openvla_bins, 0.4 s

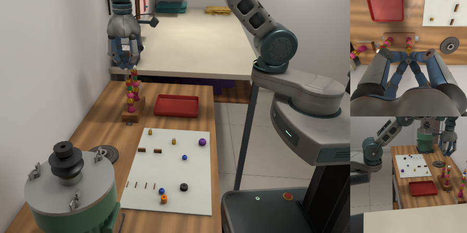R -160 -179 916, -1 85 53, -77 33 -55, 14, tips 0 -17 157, 16 0 158, 0 16 158, -16 0 158. Base. Camera 555, 1 -85 -53

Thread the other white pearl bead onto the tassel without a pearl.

128 142 136 128 128 128 0 128 128 128 128 128 128 128 128 128 129 128 128 128 128 128
